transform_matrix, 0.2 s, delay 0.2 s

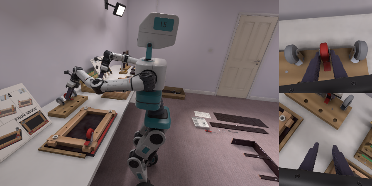R 485 -56 169, 31 15 -94, 43 -90 0, 40. L 707 58 61, 43 3 -90, 8 -100 1, 28. Base. Camera 3 999 569, 11 -92 -39, -99 -14 6
right matrix: 0.845 0.434 0.311 0.485 0.407 -0.901 0.152 -0.056 0.346 -0.002 -0.938 0.169; gripper: 0.040
left matrix: 0.897 0.080 0.434 0.707 0.074 -0.997 0.030 0.058 0.435 0.005 -0.900 0.061; gripper: 0.028
base: 0.000 0.000 0.000

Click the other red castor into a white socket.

left matrix: 0.897 0.080 0.434 0.707 0.074 -0.997 0.030 0.058 0.435 0.006 -0.900 0.070; gripper: 0.000
